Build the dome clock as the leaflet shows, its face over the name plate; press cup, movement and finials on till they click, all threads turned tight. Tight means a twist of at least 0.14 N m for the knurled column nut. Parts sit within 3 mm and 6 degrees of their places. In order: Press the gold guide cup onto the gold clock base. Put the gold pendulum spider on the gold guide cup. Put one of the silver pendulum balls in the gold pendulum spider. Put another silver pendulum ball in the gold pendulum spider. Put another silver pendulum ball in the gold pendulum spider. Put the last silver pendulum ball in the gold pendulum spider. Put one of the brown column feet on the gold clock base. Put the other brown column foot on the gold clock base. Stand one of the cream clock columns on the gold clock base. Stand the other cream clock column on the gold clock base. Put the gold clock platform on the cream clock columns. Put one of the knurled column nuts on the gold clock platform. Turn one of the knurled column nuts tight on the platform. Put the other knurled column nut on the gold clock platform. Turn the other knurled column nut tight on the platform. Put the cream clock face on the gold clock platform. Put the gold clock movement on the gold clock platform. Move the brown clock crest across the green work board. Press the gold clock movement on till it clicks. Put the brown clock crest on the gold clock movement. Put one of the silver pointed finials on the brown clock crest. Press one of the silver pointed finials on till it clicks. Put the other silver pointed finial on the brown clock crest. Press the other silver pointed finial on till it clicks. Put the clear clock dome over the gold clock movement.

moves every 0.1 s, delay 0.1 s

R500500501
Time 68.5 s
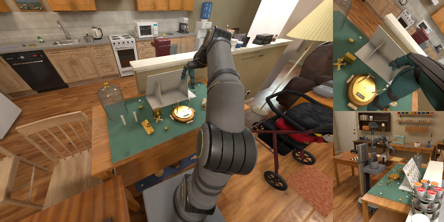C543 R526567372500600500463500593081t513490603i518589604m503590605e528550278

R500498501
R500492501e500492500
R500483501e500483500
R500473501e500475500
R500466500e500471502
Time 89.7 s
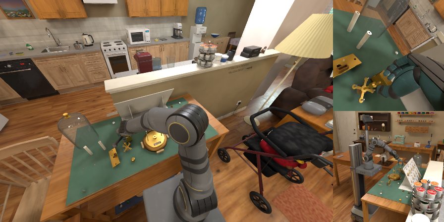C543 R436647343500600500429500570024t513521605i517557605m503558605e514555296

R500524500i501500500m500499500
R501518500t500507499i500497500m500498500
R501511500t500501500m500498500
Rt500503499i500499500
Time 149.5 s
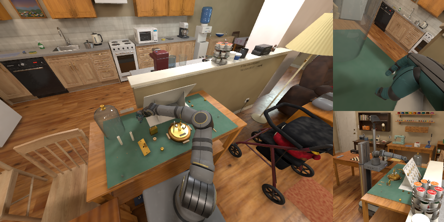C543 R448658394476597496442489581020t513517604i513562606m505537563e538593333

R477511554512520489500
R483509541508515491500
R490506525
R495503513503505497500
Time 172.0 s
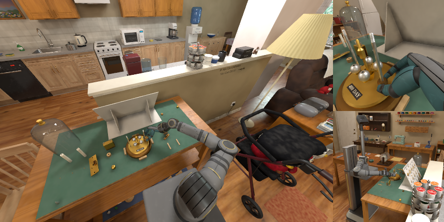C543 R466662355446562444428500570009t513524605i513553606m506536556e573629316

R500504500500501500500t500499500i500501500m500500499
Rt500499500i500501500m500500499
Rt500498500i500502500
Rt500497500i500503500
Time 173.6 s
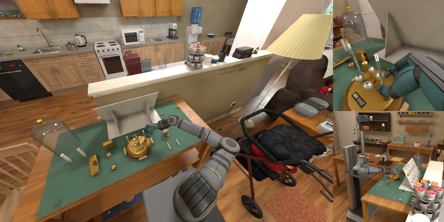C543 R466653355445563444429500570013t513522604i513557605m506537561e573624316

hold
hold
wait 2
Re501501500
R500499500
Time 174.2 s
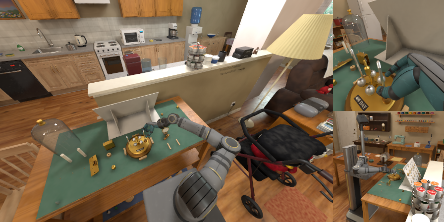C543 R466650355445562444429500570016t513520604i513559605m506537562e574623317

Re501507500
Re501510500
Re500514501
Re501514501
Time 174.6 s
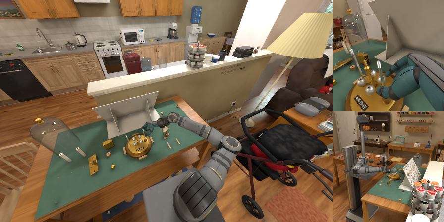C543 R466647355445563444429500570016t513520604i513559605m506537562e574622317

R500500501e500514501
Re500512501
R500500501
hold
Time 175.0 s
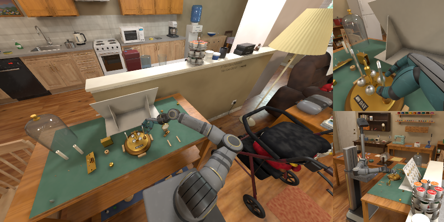C543 R466640355445563444429500570016t513520604i513559605m506537562e574619317

hold
Re500503500
hold
R500500500
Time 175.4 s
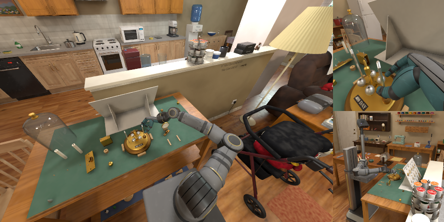C543 R466638355445562444429500570016t513520604i513559605m506537562e574617317

hold
hold
R508501505503501498500t500497500i500503500
R517502511506502494500
R531503521512503488500
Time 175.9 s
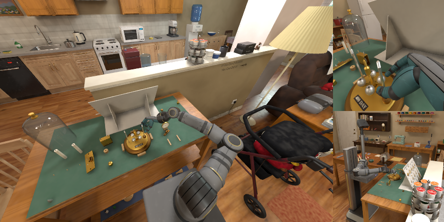C543 R466637355445563444429500570017t513519604i513560605m506537562e574617317

R541503530518504481500
R543503541524504475500e502461493
R539503548527505470500e494454498
R530503554529506467500e483450505
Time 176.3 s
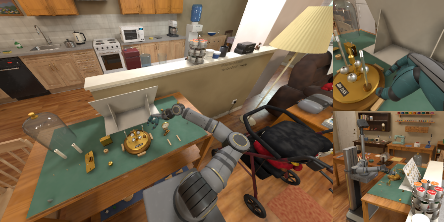C543 R477639364455579458432500573020t513517604i513562605m506537562e576609314

R521503556530506465500e473447509
R513503557530506464500e464447512
R508502558530506464500e455450515
R504502559529506463500e447457518
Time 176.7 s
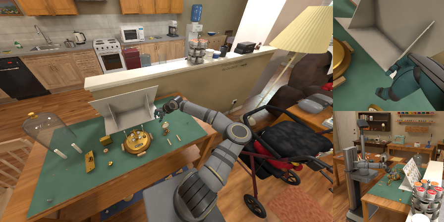C543 R486641382486598487436501577020t513517604i513562605m506537562e570594316

R502503560529506463500e441468521
R500506563529506463500e436482524
R499509566528506463500e434498527
R499516566526505466500e436514530
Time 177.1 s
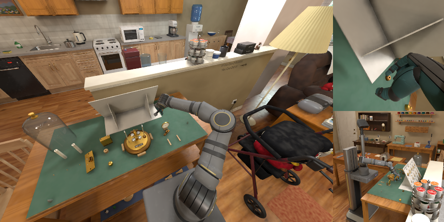C543 R489642401525595516442501581020t513517604i513562605m506537562e553583323

R499523562522505470500e441527529
R499528547516503478500e455530523
R499529530510502486500
R499522515
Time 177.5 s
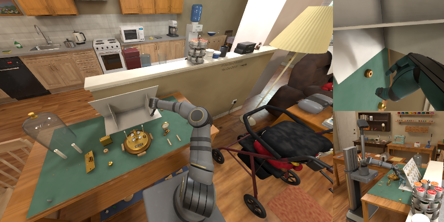C543 R490648421555576535446500584020t513517604i513562605m506537562e535589331

R500513506
hold
hold
hold
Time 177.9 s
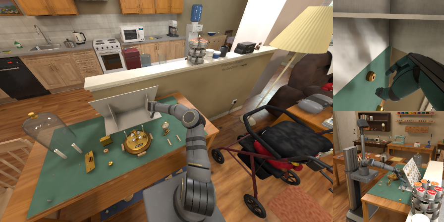C543 R490653425560571538447500585020t513517604i513562605m506537562e531593333

R500505500
R501511500
R501516501
R501518501t500503500i500498500
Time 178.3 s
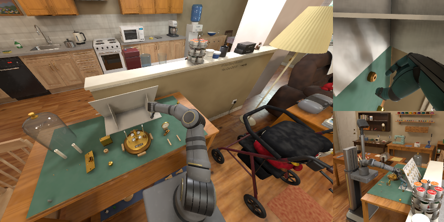C543 R490654425560571538447500585020t513517604i513562605m506537562e531594334

R501516501
R500512500t500507499i500494499m500499499
R501507500t500499500i499500500m500499501
Rt500503500i500497500m499500500
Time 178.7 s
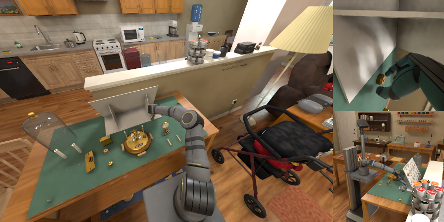C543 R490659425560571538447500585015t513520604i513559605m506537562e530596334

Rt500499501i500500501m500500501
Rt500502500i500498500
R500500500t500501500i500499500
Rt500505500i500495500
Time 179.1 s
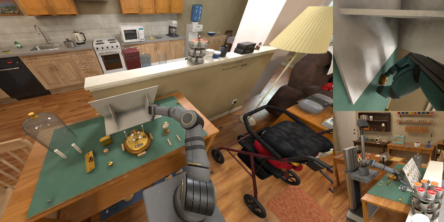C543 R491660425560571538447500585013t513521604i513558605m506536562e530596334

hold
Rt500504500i500495500
Rt500501499i500497499
Rt501505498i501493498m500500498
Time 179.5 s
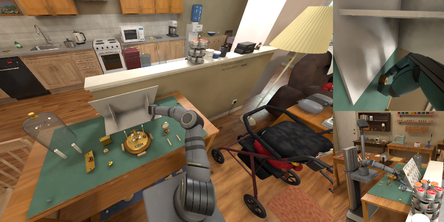C543 R490660425560571538447500585009t513524605i513555606m506536562e530596334

Rt501508498i501492498m500500497
R500498499i501493498
R500490499i501493498m500500497
R500480498
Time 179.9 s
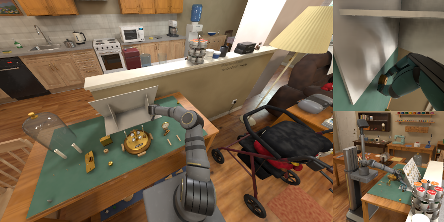C543 R490660425560571538447500585008t513524604i513554605m506536560e530596334

R500463493m500500497e507481493
R501449485500501500500e511471488
R501440473e515462482
R500438462500502500500t500508498m500500497e516456476
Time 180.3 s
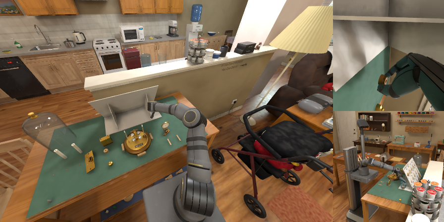C543 R490649422560571538447499585008t513524604i513554605m506537557e532591333

R500442452e516454471
R499447445500502499500e514454467
R496453440499503499500e511457465
R492458436499503499500m500501499e506460464
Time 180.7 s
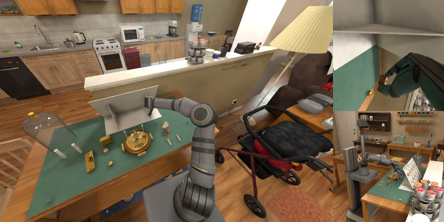C543 R490631408560570538448499585008t513525604i513554605m506537554e537577324

R484464435499503500500e499466466
R477470434499503500500e493471470
R468476436499503500500e485478477
R462481437499504500500e479483484
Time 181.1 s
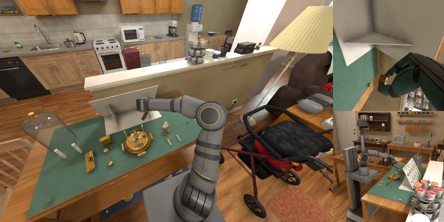C543 R485620388561571536450499587009t512525604i513554605m506538553e538566314

R455487440e472490491
R450491442500503500500e466495497
R446495445500503500500e460501503
R445497447e455505506
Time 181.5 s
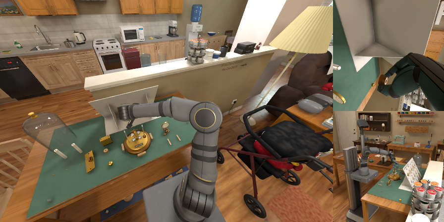C543 R472616370562571534453499588009t512525604i513554605m506538553e531561310

R444500448499503500500e451509507
R444502449e449513506
R446506451e448516504
R451511456500501500500e450515498
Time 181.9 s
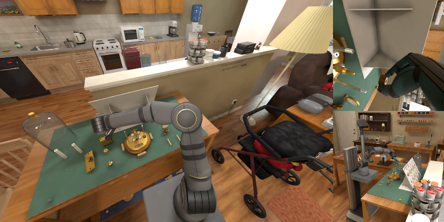C543 R454615353563571532456500590009t512525604i513554605m506538553e517564311

R464515467e460510494
R478516480e473506494
R490512491500500500500
R497507497
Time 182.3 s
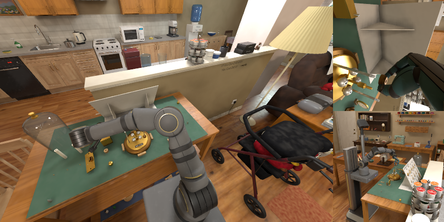C543 R443620343564570531456499590009t512525604i513554605m506538553e504567311

hold
hold
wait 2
R501500501500500501500
R502501502499500502500
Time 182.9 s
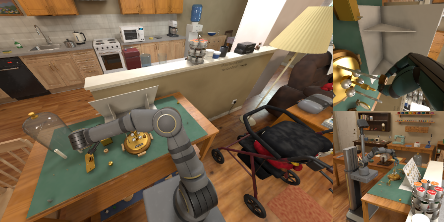C543 R442621342564570531456500590009t512525604i513554605m506538553e502568310

R502502502
R502502502499500502500
R501503501
R501503501
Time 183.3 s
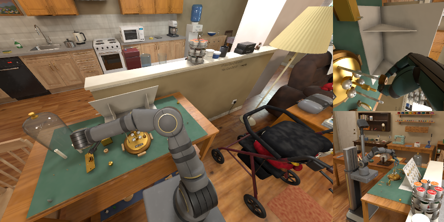C543 R443622343562572531456499590009t512525604i513554605m506538553e503568311

R501503501
R501503501
R501503501
R501504500
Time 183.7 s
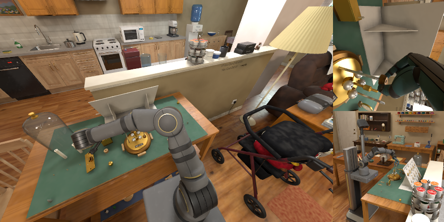C543 R443623343562572531456499590009t512525604i513554605m506538553e503568311

hold
R501502500
hold
hold
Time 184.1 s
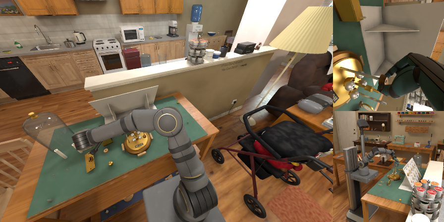C543 R443624343562572531456499590009t512525604i513554605m506538553e503568311

hold
R500509501
R500518501
R500528501
R501533501
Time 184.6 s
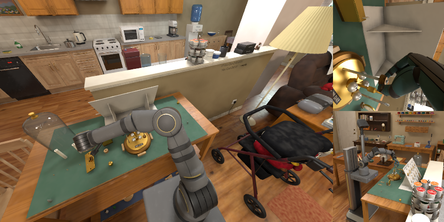C543 R442627343562572531456499590009t512525604i513554605m506538553e502569311

R501536500
R501537500e491516510
R501537500
R501536500
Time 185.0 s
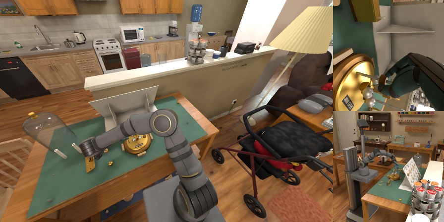C543 R442638343562572531456499590009t512525604i513554605m506538553e499572314

R501534500
R501531500
R501524501
R501517501t501506499i501495499
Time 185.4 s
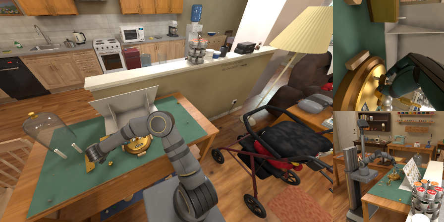C543 R443649343562572531456499590009t512525604i513554605m506538553e497577316

R500509501500501500500t500502500i500498500
Rt500499500i500501500
Rt500499500i500501500
Rt500498500i500502500
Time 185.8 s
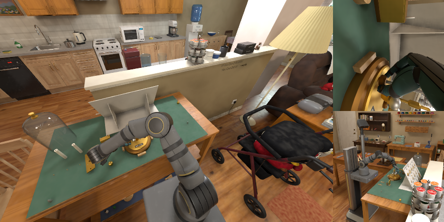C543 R442652343563572530457499590011t512523605i513555605m506538553e495579317

Rt500498500i500503500
Rt500497500i500503500
Rt501497500i500503500
Ri500503500
R501495500t501498500
R501486500e505495500
R501471500e509489497
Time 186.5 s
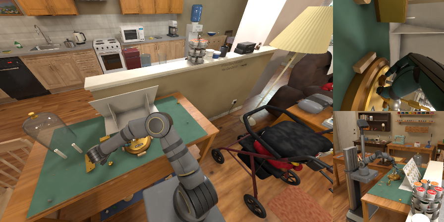C543 R442652343563572530457500590017t512519604i512560605m506538553e495579317

R501457501t501500500i500499500m500499504
R497453500499501502500t500501500m499499509
R489457498498501504500
R474467496496501509500
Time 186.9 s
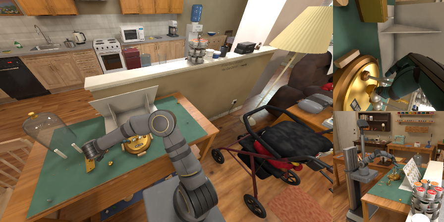C543 R442640343562573530457500590016t513519604i513559605m505536559e498575315

R456476493492500516500
R442483491489501524500e485512500
R435488489486501531500e486515504
R432492489484501536500e489517507
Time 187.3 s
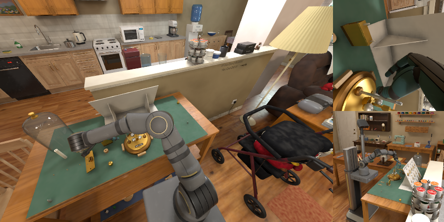C543 R428632340549584523458500591015t513520604i513559605m505536562e496574313

R432495489482501540500
R432497490481501543500
R433498490481502545500
R433498490481502545500e498518512
